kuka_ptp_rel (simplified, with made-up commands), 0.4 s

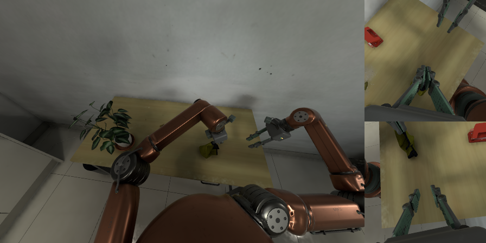R joints -48 54 73 109 -72 98 -70, 246 -571 101, 28 32 -91, 76 -65 0, 37. L joints 110 -9 -53 66 -98 85 -19, 355 -406 143, -8 -37 -93, -92 39 -8, 3. Torso joints 188. Camera 224 -46 743, 48 -36 -80, -60 -80 0

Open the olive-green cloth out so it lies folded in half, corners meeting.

R: PTP_REL {A1 0.56, A2 0.68, A3 -0.82, A4 0.93, A5 0.01, A6 -0.68, A7 1.11}
L: PTP_REL {A1 -1.10, A2 10.42, A3 1.35, A4 10.97, A5 1.93, A6 4.78, A7 0.61}
L: GRIP(4.2)
